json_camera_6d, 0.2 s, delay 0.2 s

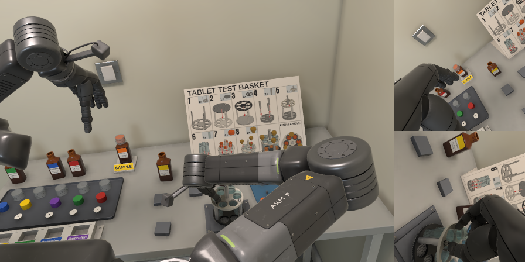R 52 183 899, 50 66 56, -36 -43 83, 10, tips 15 30 125, 16 65 126, 7 43 68, -10 41 61, -21 40 55. L -234 -38 727, 12 85 51, -2 52 -85, 96, tips 15 12 123, 21 -106 124, 4 -106 125, -13 -107 122, -28 -104 102. Base. Camera 721, -11 -85 -51
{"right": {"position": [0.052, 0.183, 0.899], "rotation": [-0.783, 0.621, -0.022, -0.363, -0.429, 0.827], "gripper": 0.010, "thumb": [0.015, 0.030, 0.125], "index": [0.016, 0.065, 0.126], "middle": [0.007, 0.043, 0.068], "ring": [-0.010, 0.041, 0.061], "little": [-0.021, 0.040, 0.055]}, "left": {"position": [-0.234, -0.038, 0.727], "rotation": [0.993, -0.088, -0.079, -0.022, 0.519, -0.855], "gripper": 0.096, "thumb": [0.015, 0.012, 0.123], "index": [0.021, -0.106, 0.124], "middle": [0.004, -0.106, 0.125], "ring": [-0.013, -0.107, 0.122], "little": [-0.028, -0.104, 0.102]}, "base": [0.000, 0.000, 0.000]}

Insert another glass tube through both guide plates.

{"right": {"position": [0.051, 0.184, 0.898], "rotation": [-0.784, 0.621, -0.022, -0.363, -0.429, 0.827], "gripper": 0.000, "thumb": [0.015, 0.031, 0.124], "index": [0.016, 0.063, 0.125], "middle": [0.007, 0.043, 0.068], "ring": [-0.010, 0.041, 0.061], "little": [-0.020, 0.040, 0.055]}, "left": {"position": [-0.234, -0.038, 0.727], "rotation": [0.993, -0.088, -0.079, -0.022, 0.519, -0.855], "gripper": 0.096, "thumb": [0.015, 0.012, 0.123], "index": [0.021, -0.106, 0.124], "middle": [0.004, -0.106, 0.125], "ring": [-0.013, -0.107, 0.122], "little": [-0.028, -0.104, 0.102]}, "base": [0.000, 0.000, 0.000]}
